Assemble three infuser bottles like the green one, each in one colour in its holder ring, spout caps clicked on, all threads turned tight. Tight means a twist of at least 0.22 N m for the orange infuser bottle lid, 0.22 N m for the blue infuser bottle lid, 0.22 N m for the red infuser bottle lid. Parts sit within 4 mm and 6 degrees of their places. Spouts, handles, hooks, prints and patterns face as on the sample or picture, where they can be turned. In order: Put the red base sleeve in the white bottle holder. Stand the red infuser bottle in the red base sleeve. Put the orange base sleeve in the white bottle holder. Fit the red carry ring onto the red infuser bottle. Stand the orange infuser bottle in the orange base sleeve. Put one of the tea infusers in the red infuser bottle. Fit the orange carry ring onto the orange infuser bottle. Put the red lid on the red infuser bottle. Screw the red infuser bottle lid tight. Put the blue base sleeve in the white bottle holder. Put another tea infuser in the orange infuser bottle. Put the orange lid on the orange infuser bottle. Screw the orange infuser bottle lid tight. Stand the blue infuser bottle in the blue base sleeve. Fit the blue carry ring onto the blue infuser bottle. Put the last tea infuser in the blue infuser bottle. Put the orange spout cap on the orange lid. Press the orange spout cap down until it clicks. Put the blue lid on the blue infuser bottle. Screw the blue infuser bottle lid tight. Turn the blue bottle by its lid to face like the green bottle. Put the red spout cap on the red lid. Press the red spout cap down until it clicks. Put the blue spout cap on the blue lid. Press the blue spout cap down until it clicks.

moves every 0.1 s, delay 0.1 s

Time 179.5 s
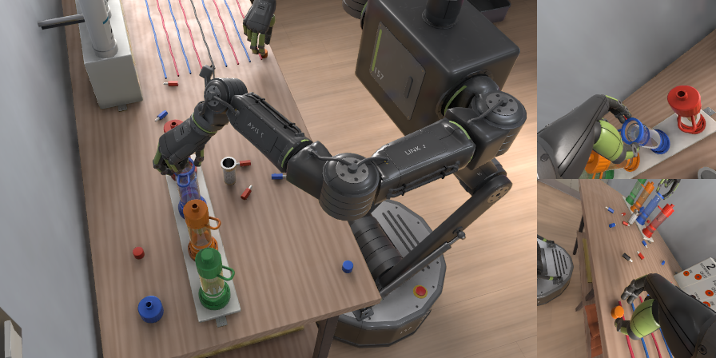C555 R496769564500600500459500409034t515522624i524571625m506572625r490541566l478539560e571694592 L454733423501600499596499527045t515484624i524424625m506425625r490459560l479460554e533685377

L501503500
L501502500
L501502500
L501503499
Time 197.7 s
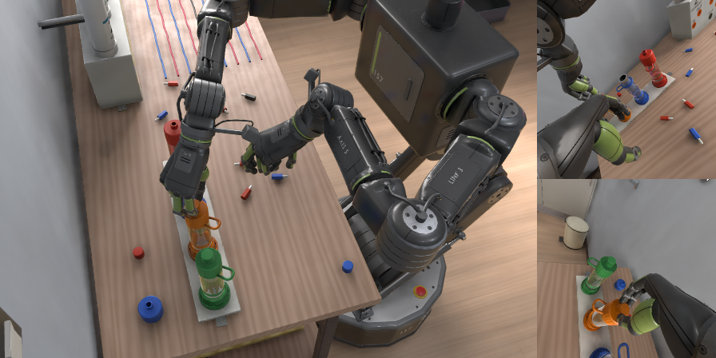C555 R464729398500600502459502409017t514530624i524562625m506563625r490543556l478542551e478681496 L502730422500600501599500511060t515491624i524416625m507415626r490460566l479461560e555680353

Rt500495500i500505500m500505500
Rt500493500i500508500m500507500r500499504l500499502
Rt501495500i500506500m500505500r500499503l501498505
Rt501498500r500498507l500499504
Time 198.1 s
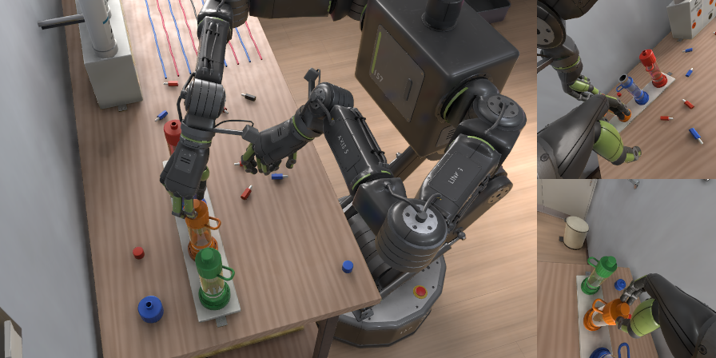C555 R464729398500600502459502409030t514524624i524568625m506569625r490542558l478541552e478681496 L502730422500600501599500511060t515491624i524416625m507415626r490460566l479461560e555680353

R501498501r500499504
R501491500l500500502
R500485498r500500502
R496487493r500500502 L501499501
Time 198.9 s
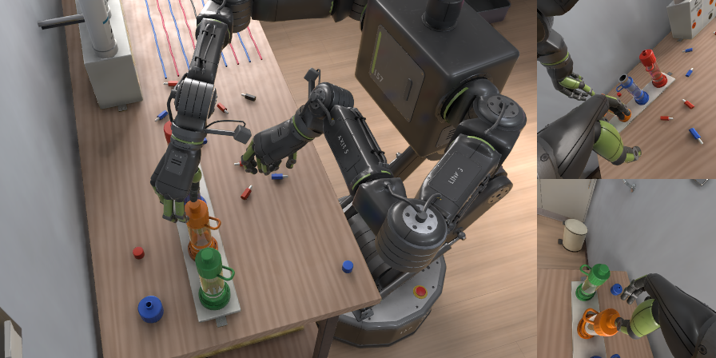C555 R460725393502600501460502409032t515523624i524570625m506571625r490541565l478540558e479680491 L502730422500600501599500511060t515491624i524416625m507415626r490460566l479461560e555680353

R500510499
R501513502l501499501
R500516502t500501500
R499518501
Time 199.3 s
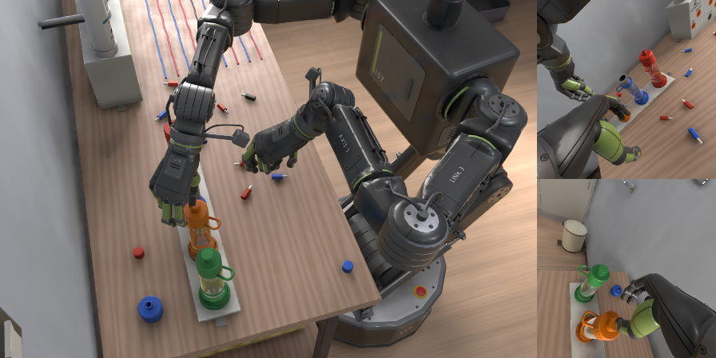C555 R460726392501600500460500408032t515523624i524570625m506571625r490540566l479539559e480682489 L502729422500600501599500511060t515491624i524416625m507415626r490460566l479461560e555680353

R499520501
hold
R500518501
R499511501
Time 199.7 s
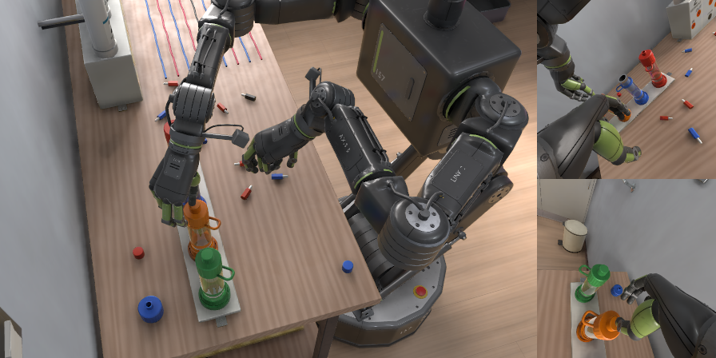C555 R460727393502600500460501408032t514523623i524570625m506571625r490540566l479539560e480682489 L502729422500600501599500511060t515491624i524416625m507415626r490460566l479461560e555680353

R499504501
R500497501t501500502
R500491501
R501491502
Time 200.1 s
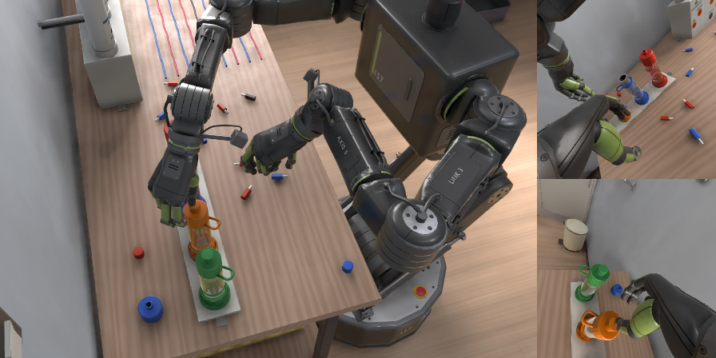C555 R460726392502600501460502408033t515523625i524570625m506571625r490540566l479539560e480682489 L501730421500600502599499511060t515491624i524416625m507415626r490460566l479461560e555680353

R503494502t500500499
hold
hold
R500491501e501493498
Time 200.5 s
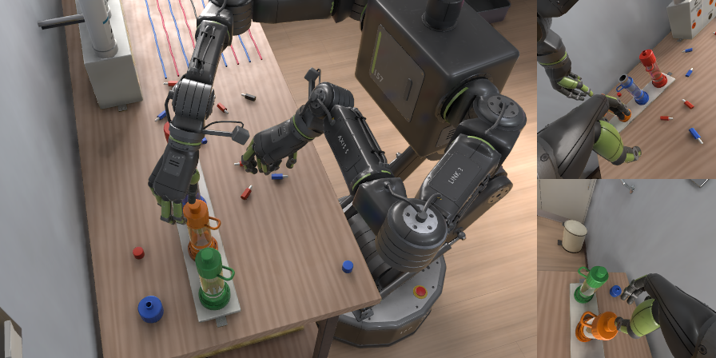C555 R460724392501600500460501408032t515523624i524570625m506571625r490540566l479539560e480681489 L502730422500600501599500511060t515491624i524416625m507415626r490460566l479461560e555680353

R501483501t500494500i500506500m500506500
R502481501t500486500i500514500m500514500
R502485501
R501491501
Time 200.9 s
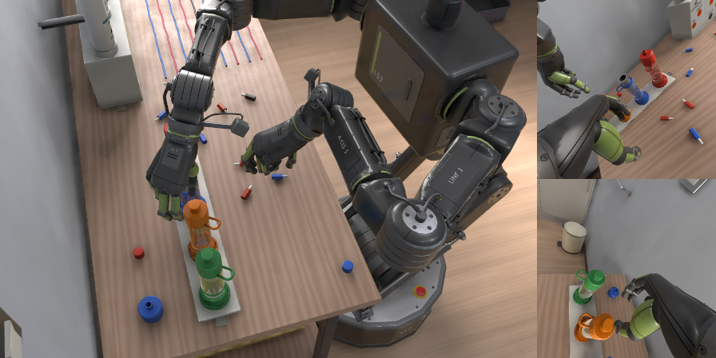C555 R460718392501600500460501408050t515515624i524579625m506580626r490540566l479539560e480678489 L502730422500600501599500511060t515491624i524416625m507415626r490460566l479461560e555680353

hold
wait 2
B500500501
B503499510
B509497526
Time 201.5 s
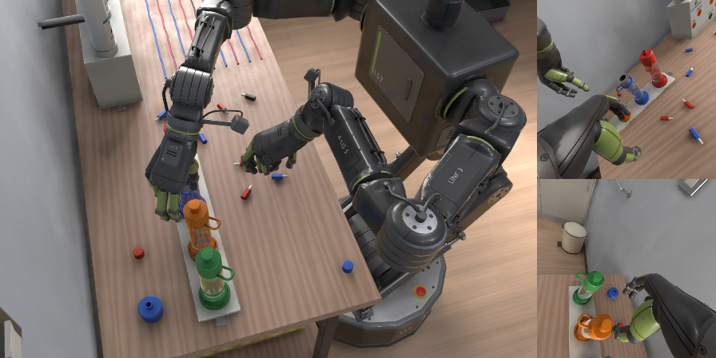C555 R460717392501600500460501408060t515509624i524584625m506585625r490540566l479539560e480677489 L502730422500600501599500511060t515491624i524416625m507415626r490460566l479461560e555680353

R500499500 B514495542
B518495554
B520494561
B521494563
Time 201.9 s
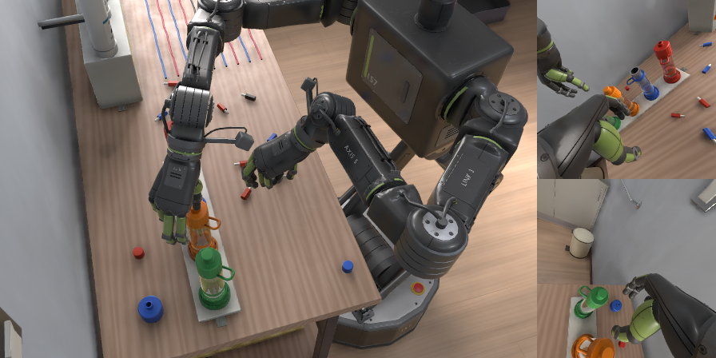C555 R464717377502600500471501404060t515509624i524584625m506585625r490540566l479539560e473677475 L502730411500600501597500523060t515491624i524416625m507415626r490460566l479461560e563680349

B519495557
B515496545
B509497529
B503499512
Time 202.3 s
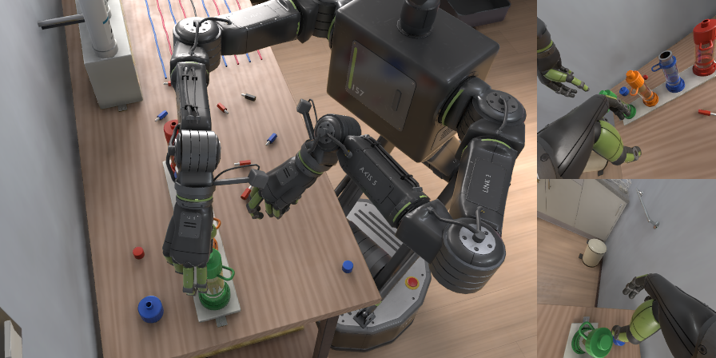C555 R473717355501600501487501401060t515509624i524584625m506585625r490540566l479539560e465677454 L505730395500600502592499539060t515491624i524416625m507415626r490460566l479461560e576680344

hold
hold
hold
R499501500500500499500
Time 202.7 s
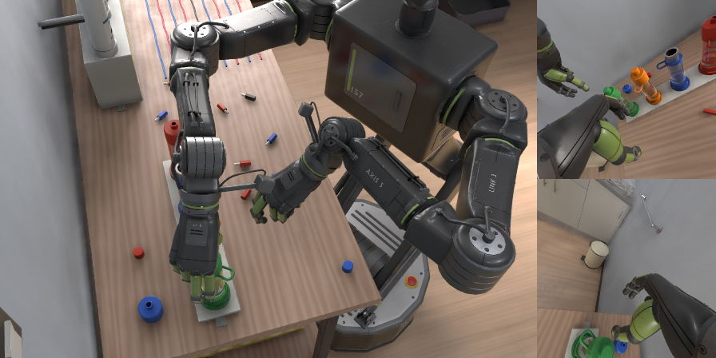C555 R475717354501600501490501401060t515509624i524584625m506585625r490540566l479539560e465676452 L506729394500600501591500541060t515491624i524416625m507415626r490460566l479461560e578680344

hold
hold
R501498501
hold
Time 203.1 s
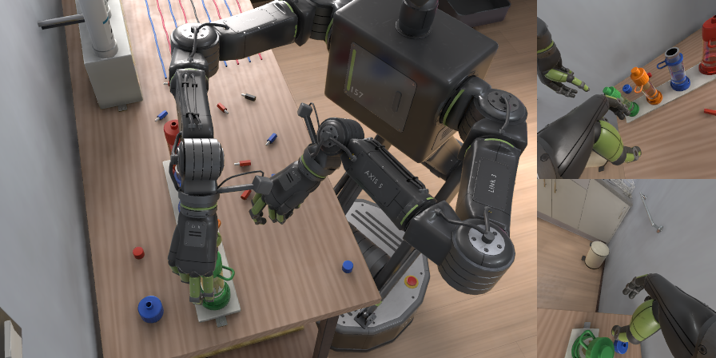C555 R475717353502600501490501401060t515509624i524584625m506585625r490540566l479539560e465677452 L505730394500600502591500541060t515491624i524416625m507415626r490460566l479461560e578680344

hold
R494505503 L500500505502498501500
R485512505 L498502511504495502500
R476520507 L496505516507493503500
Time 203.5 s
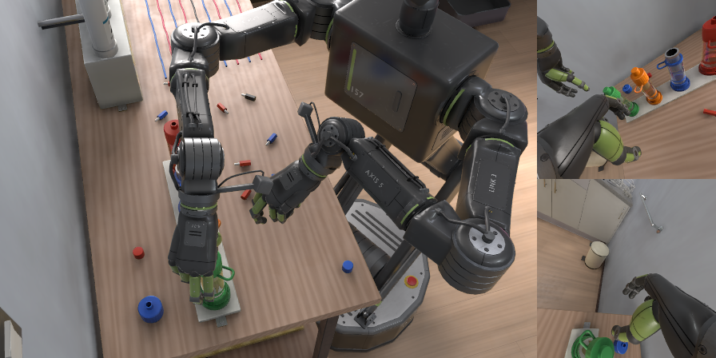C555 R474718353502600501490501401060t515509624i524584625m506585625r490540566l479539560e465678452 L506730394499600503591500542060t515491624i524416625m507415626r490460566l479461560e577680344

R470526508 L494507520509491505500
R467532509 L492509523510490506500
R464536510 L491511524511489507500
R464538510 L488512523511488508500
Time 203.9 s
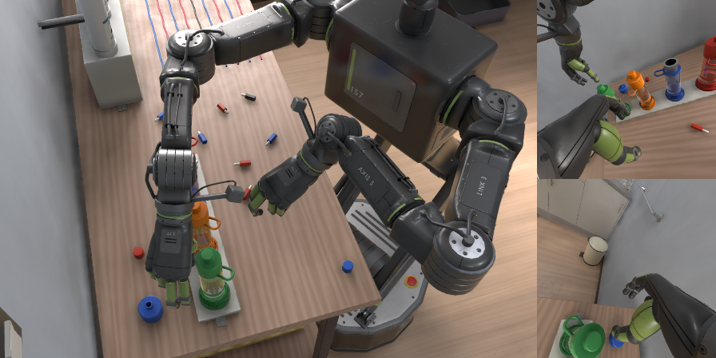C555 R462729356502600501489501401060t515509624i524584625m506585625r490540566l479539560e461685455 L502733403491599514585500553060t515491624i524416625m507415626r490460566l479461560e571686346

R466539510e498520504 L486512522511487508500
R469541509 L485512520510487508500
R471541508 L483513518509488509500e483522513
R478540506 L481514516509488510500e485522513
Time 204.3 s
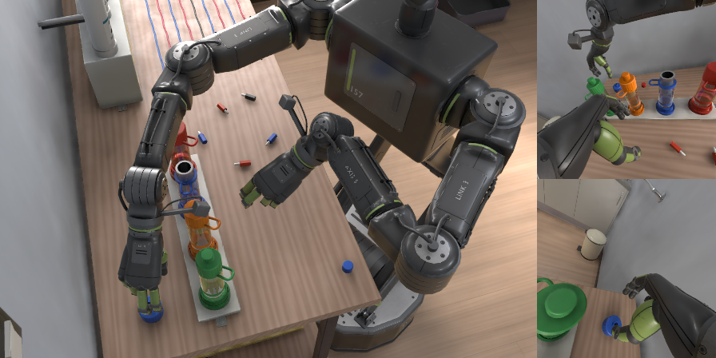C555 R446747360502600500489501401060t515509624i524584625m506585625r490540566l479539560e460695457 L495739413476593527573499569060t515491624i524416625m507415626r490460566l479461560e563696351

R486534504 L480514514509488511500
R494526502 L480514511509488511500
R498517501 L479513510508488511500
R501507501 L478513508507488511500
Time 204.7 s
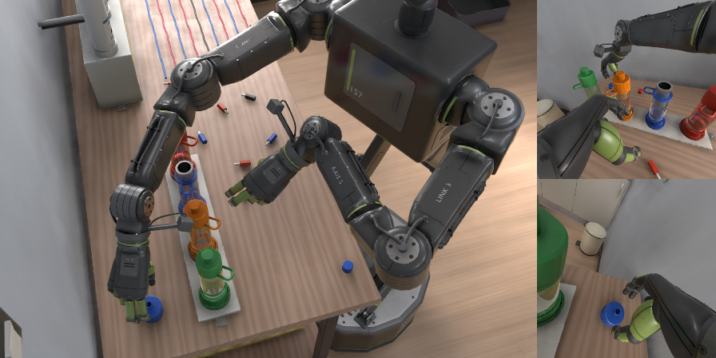C555 R438763362503600500489501401060t515509624i524584625m506585625r490540566l479539560e463704456 L485745419456584532559500581060t515491624i524416625m507415626r490460566l479461560e557707357

R501501501 L477513506507488512500
R501499501 L476513504506488512500e493522517
L475513503506488512500e495527521
L476513502505488513500e501538525
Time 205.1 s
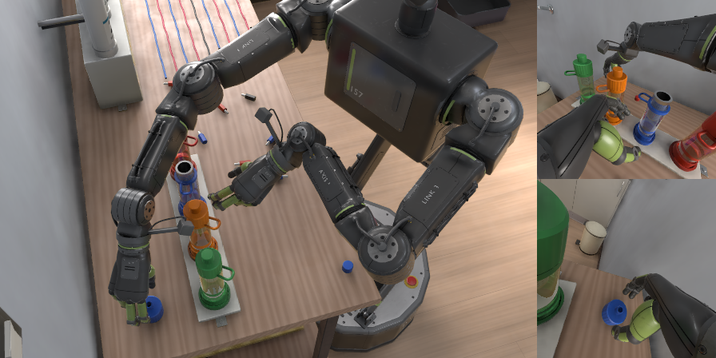C555 R438766362502600500489500401060t515509624i524584625m506585625r490540566l479539560e463705455 L474751421437571530543500590060t515491624i524416625m507415626r490460566l479461560e553718365

L476514501504488513500e504543529
L476515503503491509500e503537531
L476516505e499523527
L480513505500499501500
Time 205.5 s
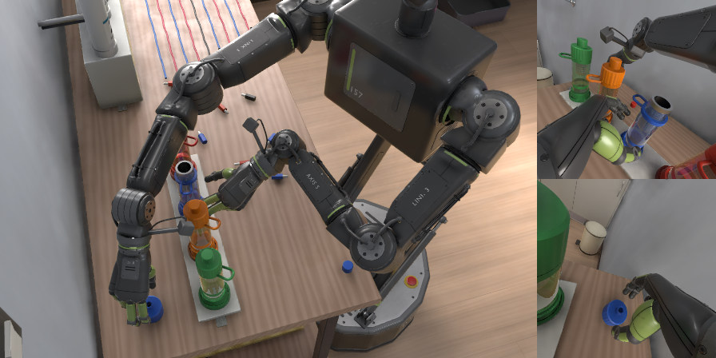C555 R438766362502600500489501401060t515509624i524584625m506585625r490540566l479539560e463705455 L462757422422558523528500596060t515491624i524416625m507415626r490460566l479461560e554735377

L487509504
L494504502
hold
R502498500500500501500
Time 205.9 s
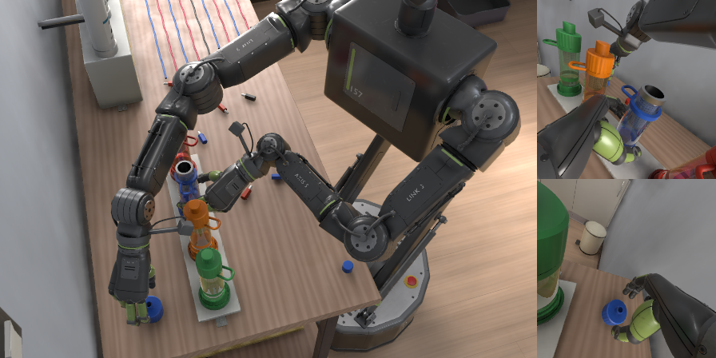C555 R438766362502600500489500401060t515509624i524584625m506585625r490540566l479539560e463705455 L455762424421557522527501596060t515491624i524416625m507415626r490460566l479461560e552737383

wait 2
R501499501
hold
L502499499
R503499500
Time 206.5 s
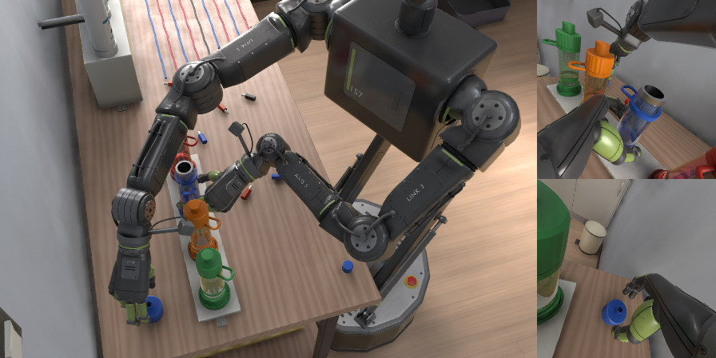C555 R438766362502600500489500401060t515509624i524584625m506585625r490540566l479539560e463705455 L455762424421557522527501596060t515491624i524416625m507415626r490460566l479461560e552737383

hold
hold
hold
R502504500
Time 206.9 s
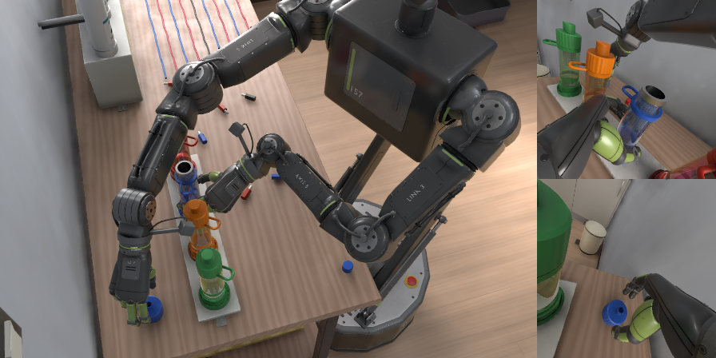C555 R438766362502600500489500401060t515509624i524584625m506585625r490540566l479539560e463705455 L455762423421557522527501596060t515491624i524416625m507415626r490460566l479461560e552737383

R502510500t500502500i500499500
R502514500t500507500i500497500m500497500r500500499l500500499
R501514500t500506500i500495500m500495500r500499500l501500500
R502511501t500505500i500495500l501500500
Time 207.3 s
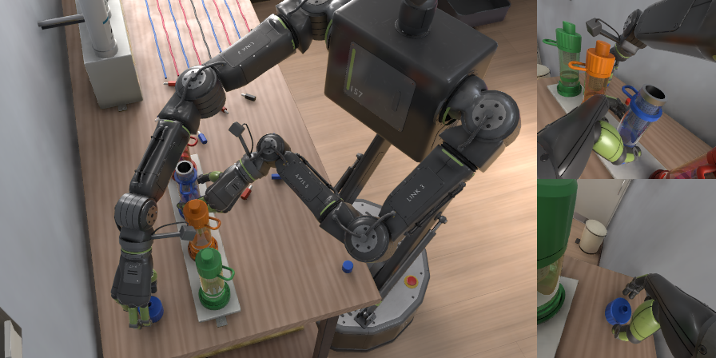C555 R438771361502600500489500401055t515513624i524582625m506583625r490540566l479539559e464707454 L455762423421557522527501596060t515491624i524416625m507415626r490460566l479461560e552737383

R502506501t500504500i500495500m500495500l500500501
R501502501i500495500m500495500
Rt499503500i500495500m501495500r500501500
Rt499499500i500500501m501495500
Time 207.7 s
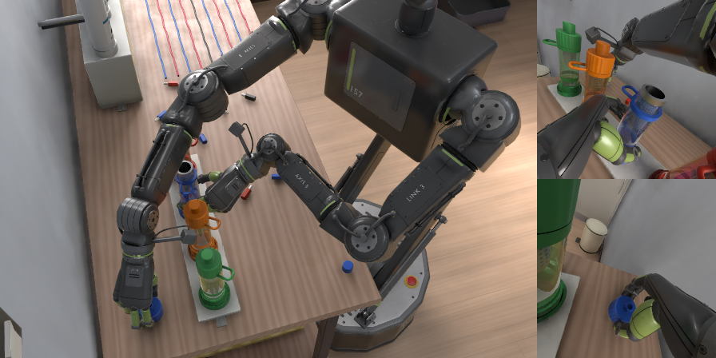C555 R438774362502600500489500401045t516516624i524577625m506577626r490540566l479539560e466710454 L455762423421557522527501596060t515491624i524416625m507415626r490460566l479461560e552737383

Rt500506499i500499500m500498499r500501499l500500499
Rt501513498i499496499m500496498r500500497l501500497
Rt502519497i499492499m499494498
R502498500t502520496i499491498m500491497r500500497l501501497 Lt500494500i500505500m500505500
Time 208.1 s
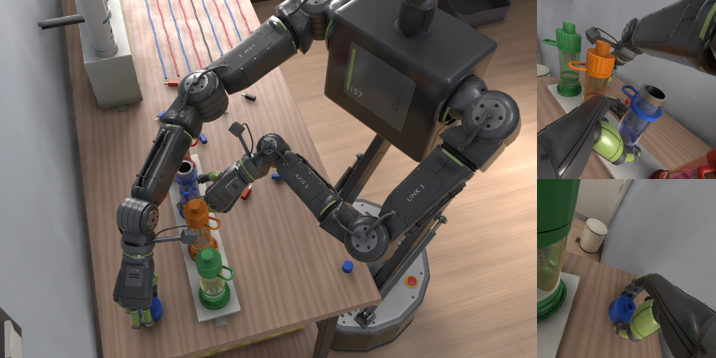C555 R438774362502600500489500401043t515518624i524576625m506577625r490540564l479539558e466710454 L455762423421557522527501596060t515491624i524416625m507415626r490460566l479461560e552737383

R502490501500499500500t502521495i499489498m500489497r500500497l501500497 L502498500
R502481503500497500500t502522495i499487498m500487497r500500497 Lt500494500i500505500m500505500
R503472508500493500500r500500497l500500498 Lt500496500i500505500m500506500
R505466513500488500500r500500497l500500498 L501498500t500496500i500505500m500506500
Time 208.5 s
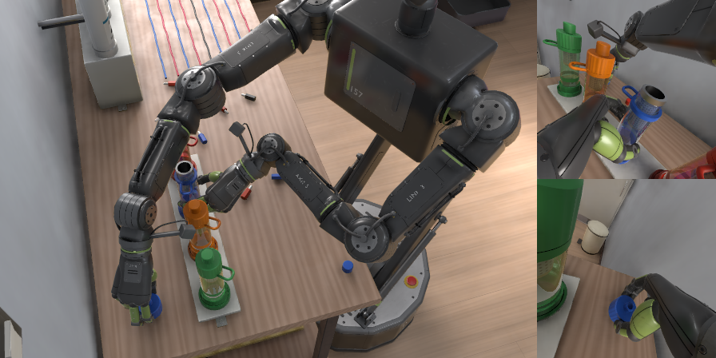C555 R439769362502600500493501400042t516519624i524575625m506576625r490540561l479539555e464708455 L455762423421557522527501596049t515485625i524421625m507421626r490460566l479461560e552737383

R506461518500484500500e486484518 L501497500t500501500i500505500m500506500
R507460522500482500500t501523495r500501497l500501498e486483520 L501497500i500506500m500501500
R508460525500482500500e487485521 Lt500499500i499501500m500501500
R509461527500482500500e489486521 Lt501488498i499503499m500504498r500500499l500500499
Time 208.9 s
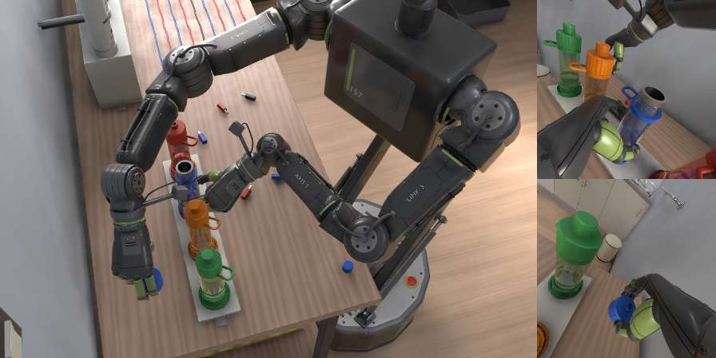C555 R441752371501600500517500401042t516518624i524575625m506576625r490541558l479540553e458701464 L455761423421557522527501596046t514487625i524427626m507425626r490460566l479461560e552737383

R509462529500482499500 Lt502478496i499506498m499509497r500500497l501500497
R510464530500482499500i499489498m499489497r499501499l500501499 Lt503475495i499510498m499512496
R510467532501482500500 Lr500500497l501499497
R511469534501482500500 Lt502477495i499512498m500513496r500500497l501500497
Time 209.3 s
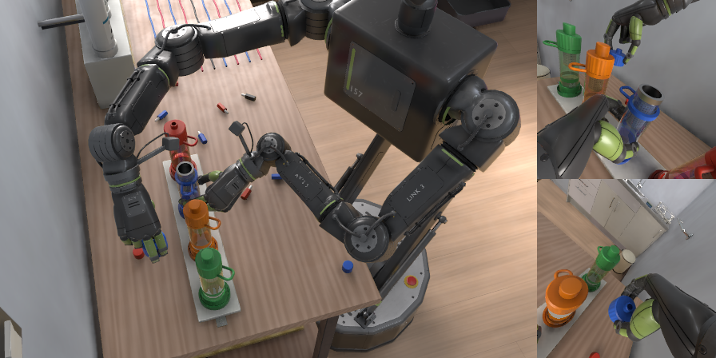C555 R444736384501600499543499410042t516518624i524575625m506576625r490541557l478541551e453696474 L455761424421557522527501596042t515483624i523426625m506426625r491460563l479461557e552737383

R511471536500482499500r500502499
R511474538500482499500 Lr500500497l500500498
R512479540501482500500e496494524
R513484542501482500500e496493524 Li499511498r499500497l500500498
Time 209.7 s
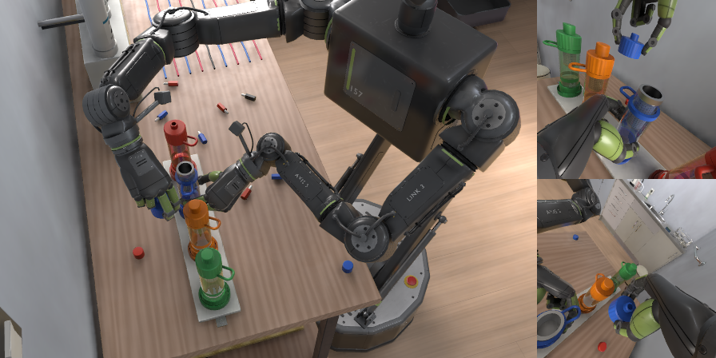C555 R448725400501600499566499425042t516518624i524575625m506576625r490543556l478541551e450693484 L455761424421557522527501596041t515483624i524427625m506426625r491460560l479461554e552737383

R513491544501482499500
R513498543501482499500 Lr500499498l500499498
R512506537501484499500
R509511529501487500500
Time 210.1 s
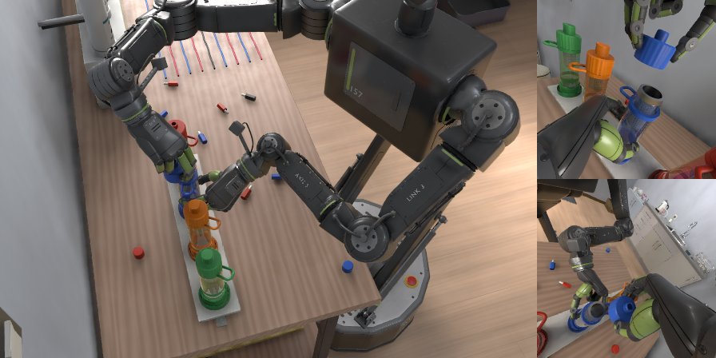C555 R453722419500600499584499445042t516518624i524575625m506576625r490543556l478541551e449692497 L455761424421557522527501596041t515483624i524427625m506426625r490460557l479460552e552737383

R507513519501491500500 Lt501476495m499512497r499498499l500499499
R505510510500494499500
R503506504500496499500
hold
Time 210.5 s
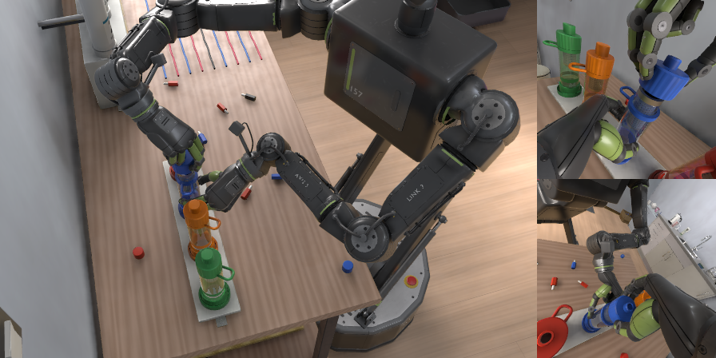C555 R455727426501600499590499456042t516518624i524575625m506576625r490543556l478541551e449695503 L455761423421557522527501596041t514483624i524427625m506426625r490458556l478459551e552737383

hold
hold
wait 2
R501498499
hold
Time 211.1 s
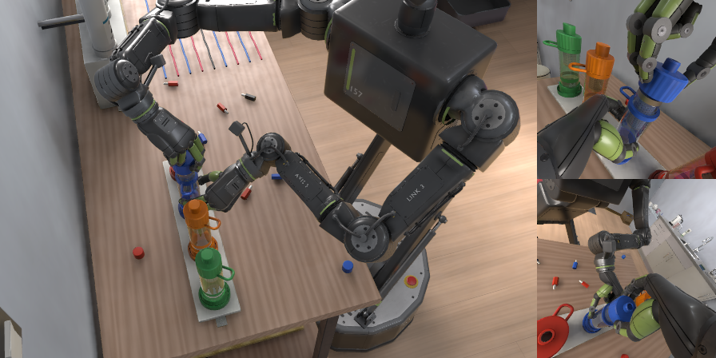C555 R455728426501600499590499457042t516518624i524575625m506576625r490543556l478541551e449695502 L455761423421557522527501596041t514483624i524427625m506426625r490458556l478459551e552737383

hold
hold
R502500500500500501500
R503502501500500502500
R503503501
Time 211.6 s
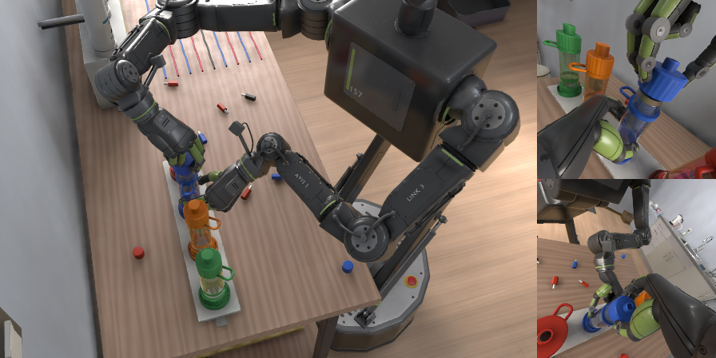C555 R455728426500600499590499457042t516518624i524575625m506576625r490543556l478541551e449695502 L455761423421557522527501596041t514483624i524427625m506426625r490458556l478459551e552737383

R503502501
R502502500
R501503500
R501503500
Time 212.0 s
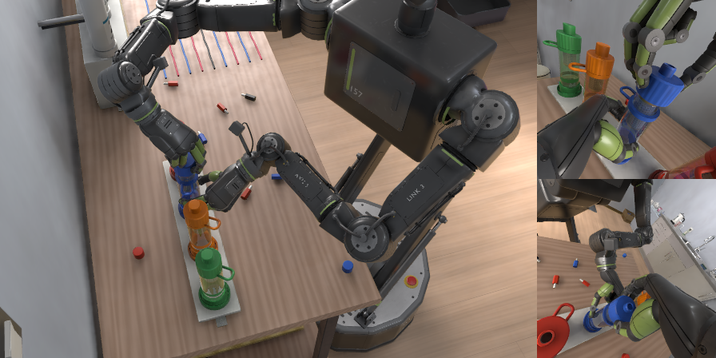C555 R455729426499600499590500457042t516518624i524575625m506576625r490543556l478541551e449696503 L455761424421557522527501596041t514483624i524427625m506426625r490458556l478459551e552737383

R502503499
R502504499500500501500
R502504499
R501504500
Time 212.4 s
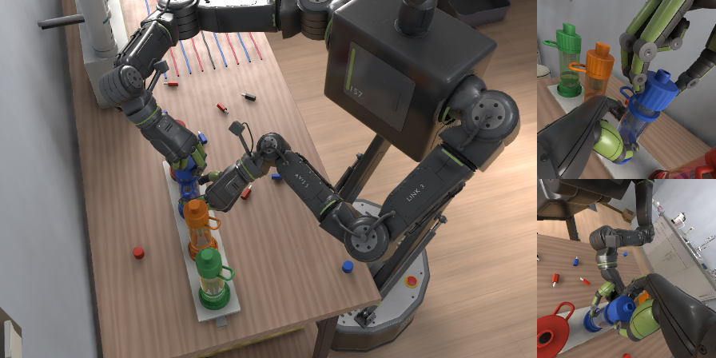C555 R455732426499600499590501457042t516518624i524575625m506576625r490543556l478541551e449697503 L455761424421557522527501596041t514483624i524427625m506426625r490458556l478459551e552737383

R501504500
R501504501
R502504500
R502504500
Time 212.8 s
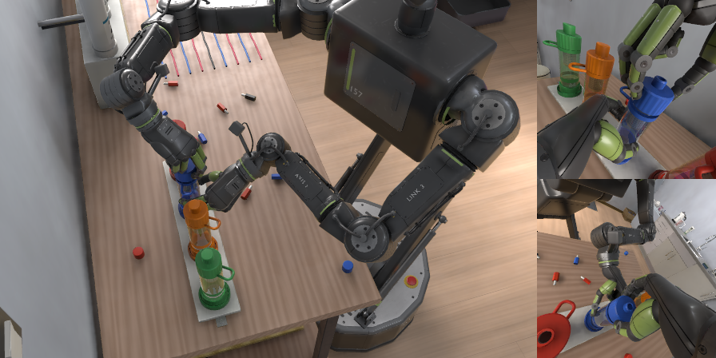C555 R455734426499600499590501457042t516518624i524575625m506576625r490543556l478541551e449697503 L455761423421557522527501596041t514483624i524427625m506426625r490458556l478459551e552737383

R502502500
hold
R501502500
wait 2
R502502500501523500500t502527493i498487497m500487497e502496521
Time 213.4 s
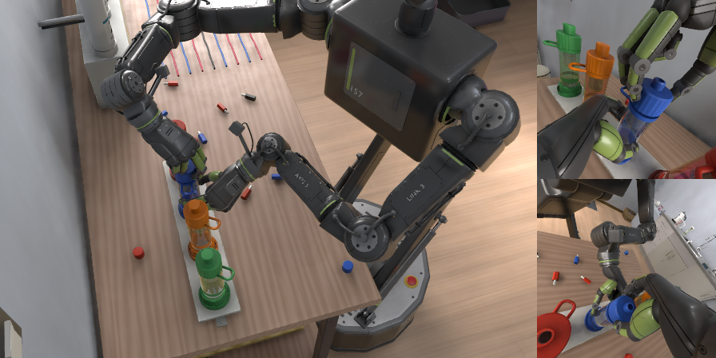C555 R455735426499600499590501457042t516518624i524575625m506576625r490543556l478541551e449698503 L455761424421557522527501596041t514483624i524427625m506426625r490458556l478459551e552737383

R502502500501545500500t502531491i498485497m500485496
R501502501500552500500
R502502501500551500500t503532491
R502501500500548500500
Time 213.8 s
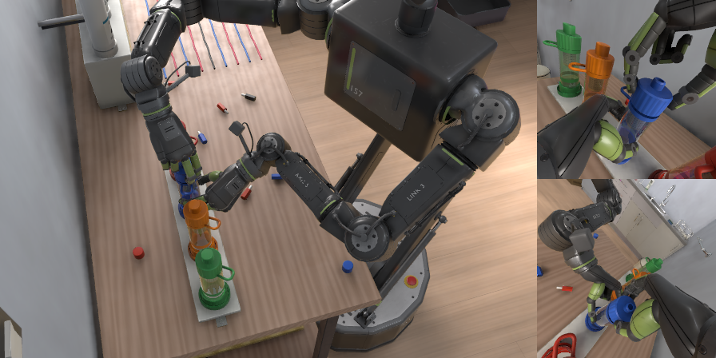C555 R455735426499600501548502412041t515519624i524575625m506575625r490543556l478541551e451696515 L455761424421557522527501596041t514483624i524427625m506426625r490458556l478459551e552737383

R502501499499545500500
R502502499500544500500
R502501500500544500500
R502501500500544500500
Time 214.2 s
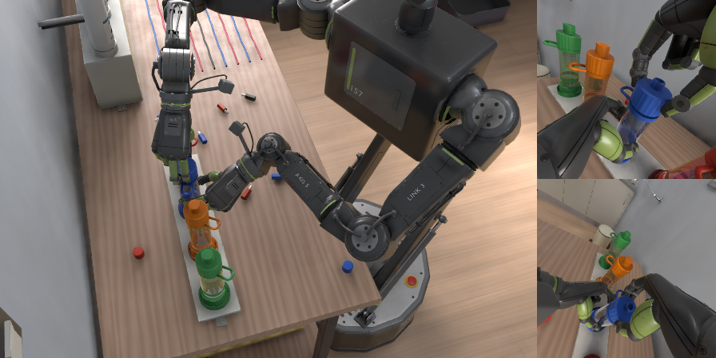C555 R455735426500600502482502402041t515519624i524575625m506575625r490543556l478541551e453694523 L455761424421557522527501596041t513483624i524427625m506426625r490458556l478459551e552737383

R502502499500547500500
R502501499500550500500
R502501499501553500500
R501501499501554500500e493501448
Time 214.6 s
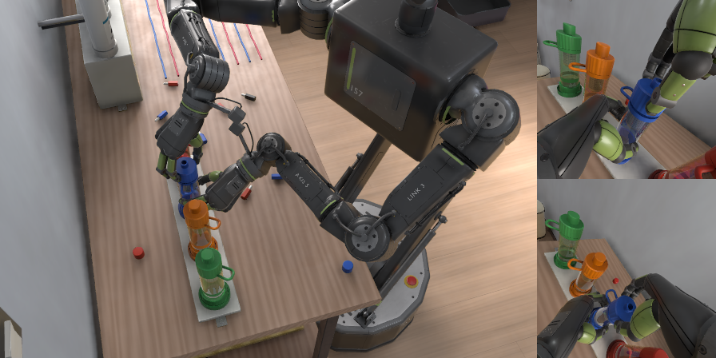C555 R455735426501600501422502438041t515519624i524575625m506576625r490543556l478541551e451695515 L455761424421557522527501596041t513483624i524427625m506426625r490458556l478459551e552737383

R502501500500541501500
R502501500501523501500e498497478
R502501501501510500500
hold
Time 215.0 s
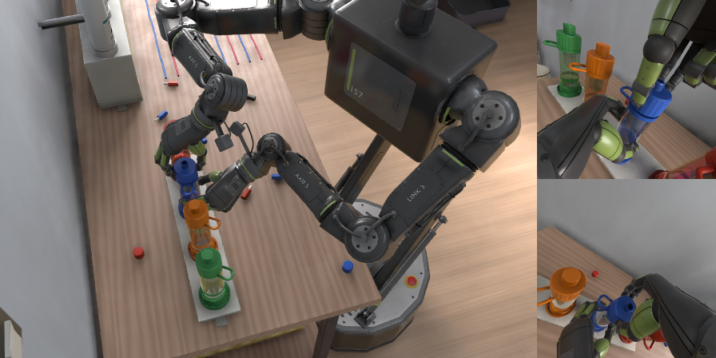C555 R455735425501600501401501484041t515519624i524575625m506576625r490543556l478541551e449695499 L455761423421557522527501596041t514483624i524427625m506426625r490458556l478459551e552737383

hold
hold
R502500500500498500500t502521495i499490498m500490497
R502499500500496500500t500505500i500498500m500497500
R501498500500495499500t500499500i500502500m500501500 Lt504476495r500499499l500499500
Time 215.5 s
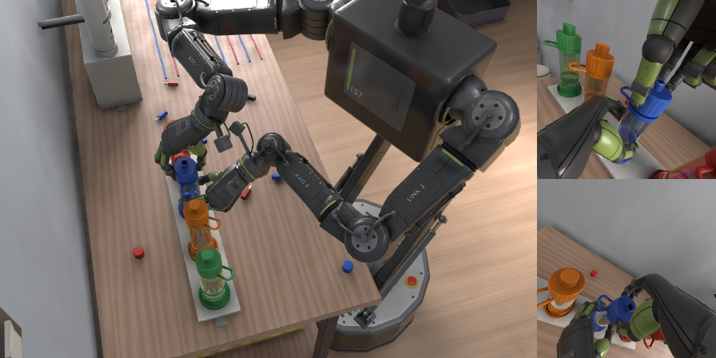C555 R455735426501600501401501483041t515519624i524575625m506576625r490543556l478541551e449694498 L455761423421557522527501596041t513483624i524427625m506426625r490458556l478459551e552737383

R501498500500491499500t500497500i500503500m500504500
R502498500500474500500t500494500i500506500m500506500r500499501l500500501
R502498500500456500500t499494500i500506500m500506500r500498504l500500503
R502498501500449500500t499496500i500503500m500502500l500499503e507496549
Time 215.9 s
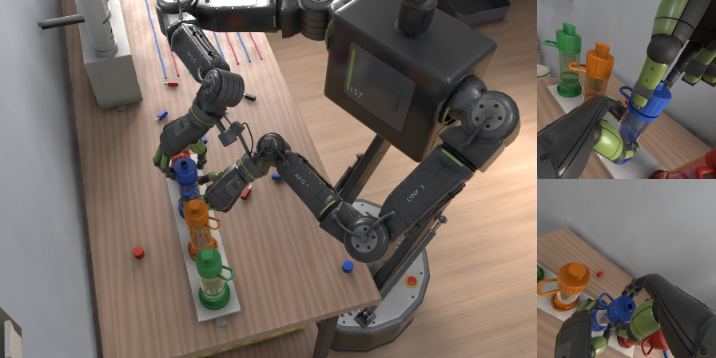C555 R455735425502600501407502463049t516515624i524579625m506580625r490543556l478541551e449694504 L455761423421557522527501596041t515483624i524427625m506426625r490457556l478458551e552737383

R502498501499448500500t500499500i499500500m500499500r500498506l501498505
R501498500498451500500t500501500i500499500r500500504l500499503
R501498499498454500500i500499500r500500504l500500503
R501498499499455500500r500500502l500500502
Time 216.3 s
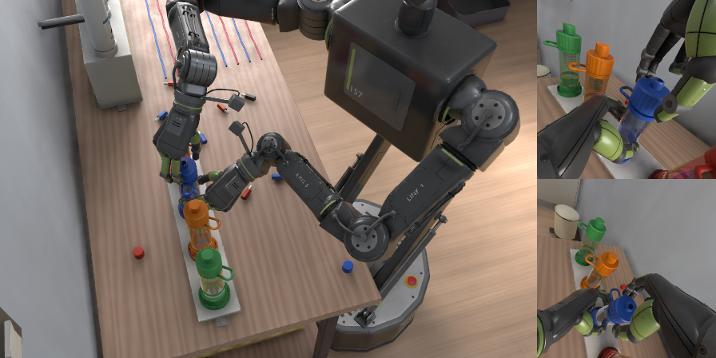C555 R455735426500600502458502409055t515511625i524581626m506581625r490541562l478540556e452693521 L455761424421557522527501596041t515483624i524427625m506426625r490457556l478458551e552737383

R500498500499456500500r500500502
R500498500499456500500r500500502l501500501
R501499500500454500500l501500501 Lt501476495m500512497
R502498500500452500500r500499501e493504472
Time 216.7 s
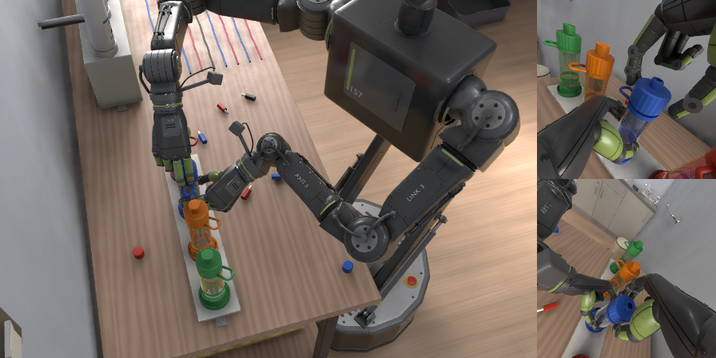C555 R455734426500600501524501403054t515512625i524581626m506581625r490541565l478540558e452695521 L455761423421557522527501596041t515483624i524427625m506426625r490457556l478458551e552737382

R502498500499449500500
R502498499499447500500l500499501
R502499499500447500500e496501453
R502499500500451500500
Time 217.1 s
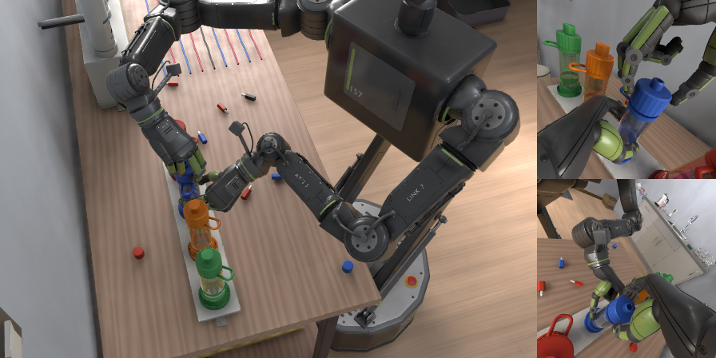C555 R455734426500600500585500447054t515512625i524581626m506581625r490540566l479539559e450697506 L455761424421557522527501596041t514483624i524427625m506426626r490457556l478458551e552737383

R502498500500469500500
hold
hold
hold
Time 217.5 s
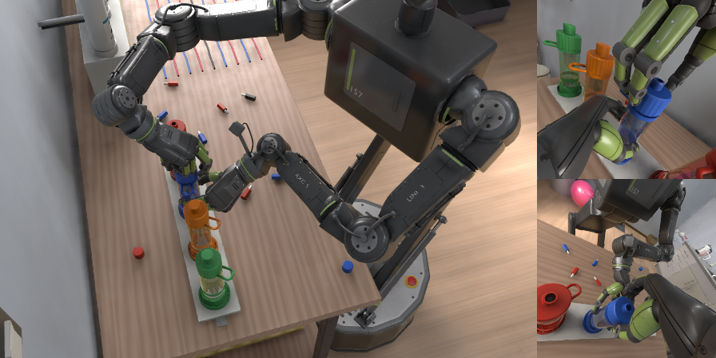C555 R455734425502600499600498491054t515512625i524581625m506581625r490540566l478539560e449696493 L455761423421557522527501596041t514483624i524427625m506426626r490457556l478458551e552737383

R501500500t500505500i500495500m500495500
R501501499
R501501499500502500500i500495500m500495500
R502500500500504500500t500499500i500495500m501495500
